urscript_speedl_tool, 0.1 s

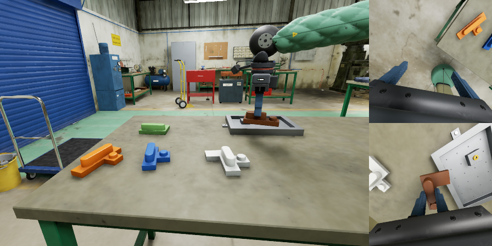R 237 158 575, 0 100 0, 40 0 92, 22. L -364 24 243, 0 100 0, 97 0 26, 110. Camera 262, -1 32 95, 100 3 0

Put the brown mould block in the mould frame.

speedl(in_tool([0.111, 0.130, 0.004, 0.08, 0.02, 1.30]), a=5) # right
rq_move(255) # right
speedl(in_tool([0.000, 0.001, 0.000, 0.00, 0.00, 0.00]), a=5) # left
rq_move(0) # left
